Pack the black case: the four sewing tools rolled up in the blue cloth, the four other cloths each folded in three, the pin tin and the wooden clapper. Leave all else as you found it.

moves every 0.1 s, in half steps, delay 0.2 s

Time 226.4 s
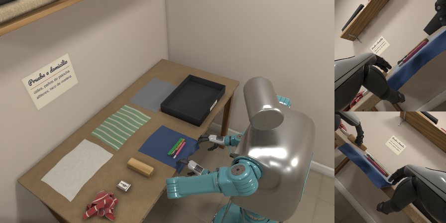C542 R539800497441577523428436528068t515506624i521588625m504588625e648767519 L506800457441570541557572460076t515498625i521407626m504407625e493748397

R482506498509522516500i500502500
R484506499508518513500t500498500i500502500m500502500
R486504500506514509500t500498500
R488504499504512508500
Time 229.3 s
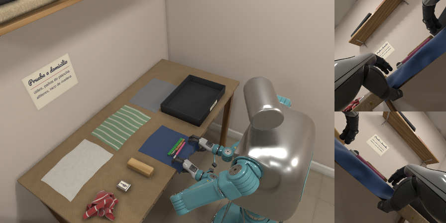C542 R523801500434559546451419533058t515511624i521584625m504584625e632780502 L497801464433559546549581467059t515489625i521415626m504415625e499759385

R512496493t500505500i500496500m500497500 L510496492i500505500m500505500e507508486
R509496494t500504500i500496500m500495500 L509496494498500499500t500498500i500502500m500502500e508508484
R509496494t500504500i500495500m500495500 L509496494t500499500i500502500m500502500e507508486
R509496494498500499500t500501500i500499500m500499500 L509496494i500502500e507508486
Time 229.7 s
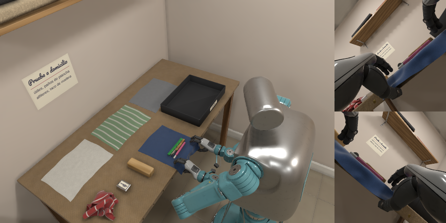C542 R525800499434559546451419533053t515514624i521581625m504582625e634780502 L500801462433559546549581467051t515486625i521420626m504420625e501761382

R508498496t500506500i500496500m500499500 L508496496t500495499i500505499m500503499
R505498496t500503500m500496500 L507498497498500499500t500496500i500504500m500504500
Rm500498500 L504500498t500497500i500502500m500501500
Rm500498500 Li500501500m500501500
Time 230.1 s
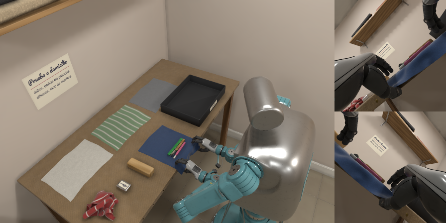C542 R527800497434560546451420534045t515518624i521577625m504579625e635780501 L502800461434559545549580466046t515484624i521423625m504422625e502762379

Rm500499500 Lt500498500i500502500m500501500
Lt500494499i500504500m500502500
Rm500499500 Lt500499500i500501500m499500500
Lt500502500i500499500m500501500
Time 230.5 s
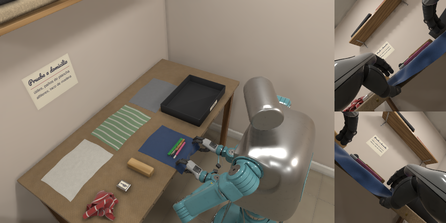C542 R527800497434560546451420534040t516520624i521574625m504575625e636780501 L502800460434560545549580466039t515480624i521426625m504425625e502762379

Ri501499500 Lt500501500i500501500
R502498501t500502500 L500498500t500499500i500501500m501500500
R503498499499500497500t500506499i500496499m500498499 L503498499t500494500i500504500m500501500
R504498498t500504500i500496500m500495500 L504496498499500497500t500498500i500502500m500502500
R502496497499500497500t500503500m500498500 L504496498t500498500i500503500m500505500
